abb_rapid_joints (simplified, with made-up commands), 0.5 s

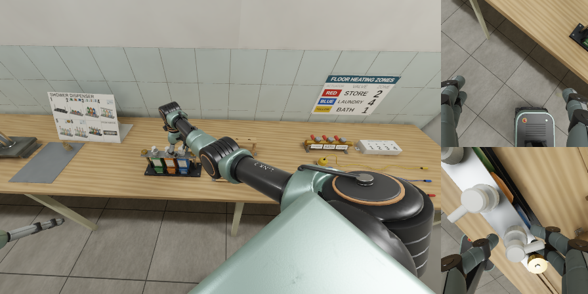R joints 57 -4 34 -2 -91 73, 674 -197 977, 0 0 -100, 35 -94 0, 42, tips 0 -30 146, 12 29 146, -12 29 147. L joints 17 29 126 35 -112 110, 501 302 1123, 42 -6 -91, -2 -100 5, 126, tips 0 75 145, 12 -74 147, -12 -74 147. Torso joints 833. Base. Head -35 47. Camera 120 -45 1594, 55 -39 -73, -58 -82 0
T_ROB_R: MoveAbsJ [57.3,-3.9,34.1,-2.0,-91.4,72.9], v10, fine, tool0;
T_ROB_R: g_MoveTo 42.1;
T_ROB_R: Set_thumb [0.0,-30.3,145.7];
T_ROB_R: Set_index [11.5,29.0,146.3];
T_ROB_R: Set_middle [-11.5,28.8,146.7];
T_ROB_L: MoveAbsJ [16.7,29.2,126.3,34.9,-112.3,110.0], v10, fine, tool0;
T_ROB_L: g_MoveTo 126.1;
T_ROB_L: Set_thumb [0.0,75.1,145.4];
T_ROB_L: Set_index [11.5,-74.1,146.5];
T_ROB_L: Set_middle [-11.5,-74.1,146.5];
Set_torso [833.4];
Set_base [0.0,0.0,0.0];
Set_head [-35.3,47.1];

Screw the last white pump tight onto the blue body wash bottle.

T_ROB_R: MoveAbsJ [56.9,-3.8,35.1,-2.3,-92.0,10.4], v10, fine, tool0;
T_ROB_R: g_MoveTo 42.0;
T_ROB_R: Set_thumb [0.0,-30.4,145.7];
T_ROB_R: Set_index [11.5,29.7,146.2];
T_ROB_R: Set_middle [-11.5,29.5,146.6];
Set_base [0.0,-0.1,0.0];
